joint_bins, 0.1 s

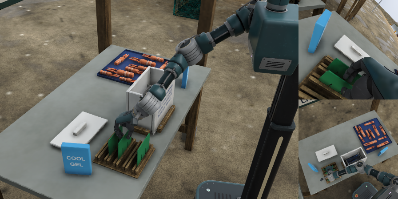R joints 57 -8 -92 54 23 -72 94, 580 165 121, -1 1 -100, 96 -27 -1, 18, tips 15 30 124, 23 63 126, 7 63 126, -10 40 66, -22 39 60. Torso joints 831. Base. Camera 374 1191 1063, 8 -81 -58, -99 -13 4

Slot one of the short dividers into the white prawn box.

128 128 128 128 128 128 128 23 128 128 128 128 128 128 128 128 128 128 128 128 128 128 128 128 128 128 128
